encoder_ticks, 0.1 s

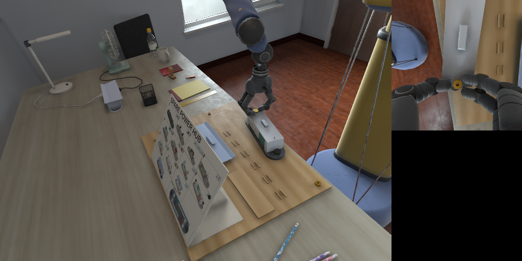R joints 62 58 -97 117 -67 -30 169, 537 -333 80, 5 -2 -100, 91 -42 5, 19, tips 0 -22 158, 15 20 160, -15 20 160. Torso joints 902. Camera 1191 188 707, -41 -64 -65, -77 62 -13
2755,2711,943,3383,1285,1706,3971,19,0,-22,158,15,20,160,-15,20,160,902

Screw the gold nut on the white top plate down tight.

2758,2719,939,3386,1299,1713,3790,18,0,-21,158,15,20,160,-15,20,160,902
